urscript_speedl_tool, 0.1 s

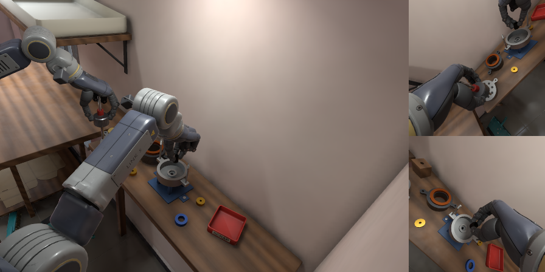R -9 458 522, 0 100 0, 51 0 86, 8, tips 15 36 124, 24 59 126, 6 58 125, -10 41 57, -22 41 52. L -245 435 635, 0 100 0, -87 0 -50, 36, tips 16 -21 124, 24 -72 125, 6 -72 125, -10 -42 56, -22 -42 51. Base. Camera 587, 9 59 81, 99 -16 0

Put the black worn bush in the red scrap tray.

speedl(in_tool([-0.165, -0.021, -0.136, 0.00, 0.00, 0.00]), a=5) # right
rq_move(255) # right
set_thumb([0.000, 0.000, 0.000]) # right
set_index([0.000, 0.000, 0.000]) # right
set_middle([0.000, 0.000, 0.000]) # right
set_ring([0.000, 0.000, 0.000]) # right
set_little([0.000, 0.000, 0.000]) # right
speedl(in_tool([0.000, 0.000, 0.000, 0.00, 0.00, 0.00]), a=5) # left
rq_move(197) # left
set_thumb([0.000, 0.000, 0.000]) # left
set_index([0.000, 0.000, 0.000]) # left
set_middle([0.000, 0.000, 0.000]) # left
set_ring([0.000, 0.000, 0.000]) # left
set_little([0.000, 0.000, 0.000]) # left
set_base([0.000, 0.000, 0.00])
